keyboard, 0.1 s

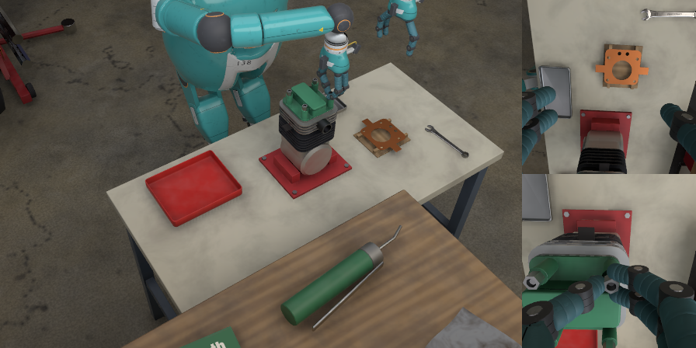R 183 1075 1247, 0 100 0, 60 0 -80, 1, tips 0 -11 145, 12 7 146, -12 7 146. L 380 1036 1419, 0 100 -1, 55 -1 -83, 95, tips 0 56 145, 12 -56 147, -12 -56 147. Base. Camera 1374, 0 75 66, 100 1 0

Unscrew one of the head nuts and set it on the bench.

R> a1 q12 x1 L> x1
